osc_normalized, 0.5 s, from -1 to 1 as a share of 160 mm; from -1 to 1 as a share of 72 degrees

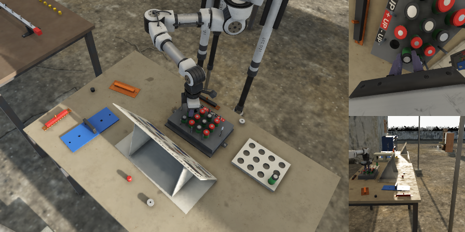R 641 -28 877, 0 0 -100, 87 50 0, 25. Base. Camera 1340 180 1839, -54 -22 -81, -42 91 3

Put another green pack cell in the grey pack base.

[0.001, 0.000, -0.076, 0.000, 0.000, 0.000, 0.30, 0.000, 0.000, 0.000]
